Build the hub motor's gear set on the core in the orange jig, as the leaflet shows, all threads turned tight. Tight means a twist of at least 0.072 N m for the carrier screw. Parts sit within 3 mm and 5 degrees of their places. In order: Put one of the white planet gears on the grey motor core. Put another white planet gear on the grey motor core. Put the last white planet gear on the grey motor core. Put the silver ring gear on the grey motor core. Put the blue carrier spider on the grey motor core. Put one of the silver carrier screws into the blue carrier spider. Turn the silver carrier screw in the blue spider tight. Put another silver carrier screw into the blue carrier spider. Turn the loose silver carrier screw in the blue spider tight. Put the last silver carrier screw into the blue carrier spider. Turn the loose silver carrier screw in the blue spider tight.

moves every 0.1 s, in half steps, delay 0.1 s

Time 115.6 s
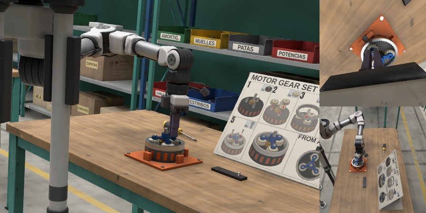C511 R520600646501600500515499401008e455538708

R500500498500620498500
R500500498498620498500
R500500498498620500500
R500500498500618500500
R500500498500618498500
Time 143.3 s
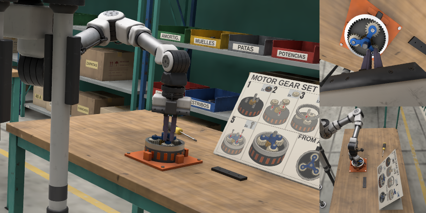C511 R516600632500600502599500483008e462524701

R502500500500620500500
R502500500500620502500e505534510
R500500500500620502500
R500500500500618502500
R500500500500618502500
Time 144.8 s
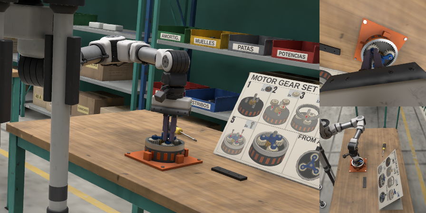C511 R516600632500600501405500532008e464544705

R500500500500618502500
R500500500500618502500
R500500500500620502500
R500500500500620502500
R500500500500618502500
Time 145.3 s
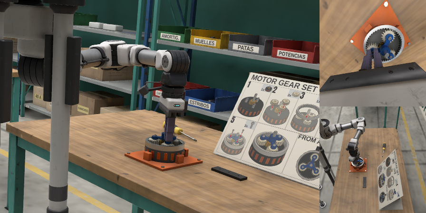C511 R516600632501600502486499599008e464548705

R500500500500616502500e502516500
R500500500500610502510
R500500500500572502506
R500500500500528500500
R498500498500506500500
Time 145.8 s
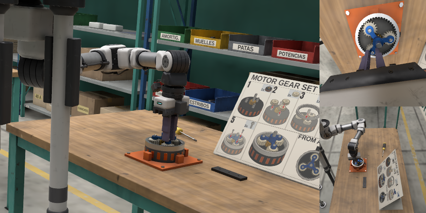C511 R516600632500600502565498576018e465551705

hold
R500500500
hold
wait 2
R500498500500450498500
R500498500500402498500
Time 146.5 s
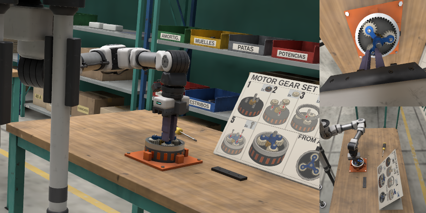C511 R516600632500600502566498575014e465551705

R500498500500382498500
R500498500500382498500
R500500500500382498500
R500500500500380498500e498488500
R500500500500380498500
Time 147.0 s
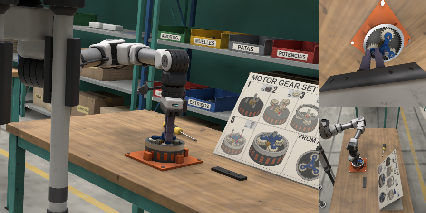C511 R516600632501600502472499596014e464546705

R500500500500380498500
R500500500500380498500
R500500500500382498500
R500500500498382498500
R500500502500380498500
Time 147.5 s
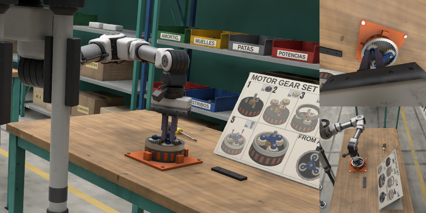C511 R516600632501600502402500518014e464541704

R500500500500380498500e498484498
R500500500500382498500
R500500500500382498500
R500500500500380498500
R500500500500380498500
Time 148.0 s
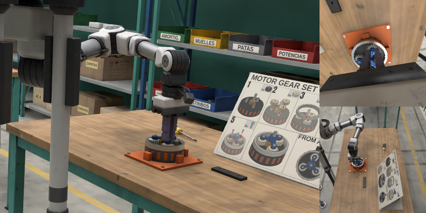C511 R516600632501600502439502421014e463536704

R500500500500380498500
R500498500500380498500
R500500500500382498500
R500500500500382498500e496478494
R500500500500380498500e500508502
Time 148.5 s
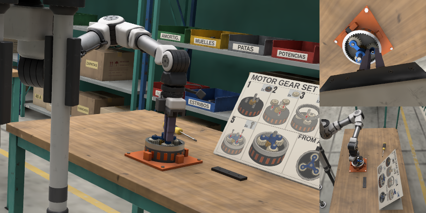C511 R516600632501600502543501410014e462527702

R500500500500380498500e500506502
R500500500500382498500
R500500500500384498500
R500500500500392498486
R500500500500430500500e500484494
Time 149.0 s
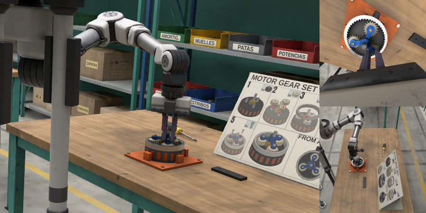C511 R516600632501600501600499497014e461524701

R500500500500480500500
R500500500500542502500
R500500500500592502500
R500500500500614502500
R500500500500618502500
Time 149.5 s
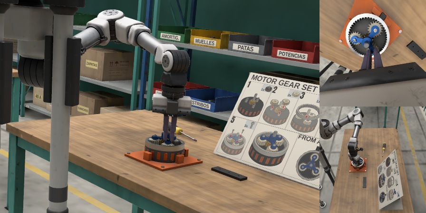C511 R516600632501600502600500494008e461524701

R500500500500620502500
R500500500500620502500e505538510
R500500500500620502500
R500500500500620502500
R500500500498618502500
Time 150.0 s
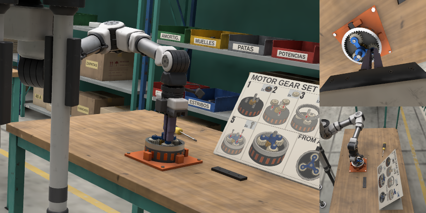C511 R516600632501600502540502408008e463533703

R500500500498618502500
R500500500500620502500
R500500500500620502500
R500500500500618502500
R500500500500618502500
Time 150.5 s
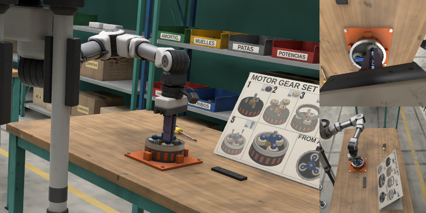C511 R516600632501600502437502423008e463539704

R500500500500620502500e504526502
R500500500500620502500
R500500500500620502500
R500500498500620502500
R500500498500620502500
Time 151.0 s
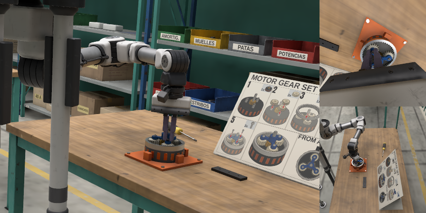C511 R516600632501600502402501521008e464545705

R500500498500618504500
R500500500500618504500e504520500
R500500500500620502500
R500500500500620502500
R500500498500620502500
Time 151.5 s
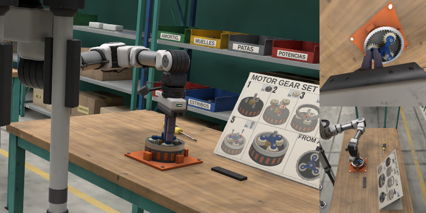C511 R516600632501600502475499597008e465550705

R500500498500618502500
R500500498500608502510
R500500500500570500506
R500500500500528500500
hold
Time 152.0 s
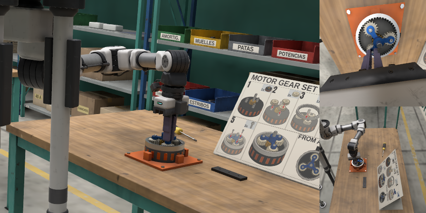C511 R516600632501600502564498577008e465553705

hold
hold
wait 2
R498500500500452500500
R498500500500402498500e498492500
R500500500500382498500
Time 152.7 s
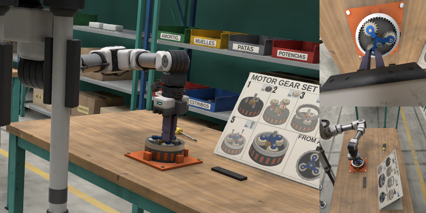C511 R516600632501600502555498583014e465552705

R500498498498382498500
R500498500500382498500e498490502
R500500500500380498500
R500502500500380498500
R500502500500380498500
